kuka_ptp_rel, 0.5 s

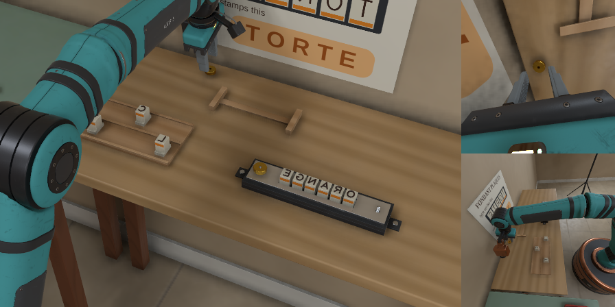R joints 4 24 74 0 69 -90, 945 -55 43, 21 -1 -98, -98 7 -21, 37. Camera -122 -441 897, 67 21 -71, 32 -95 2

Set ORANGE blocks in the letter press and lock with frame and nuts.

PTP_REL {A1 0.15, A2 0.14, A3 0.71, A4 0.03, A5 -0.84, A6 -0.16}
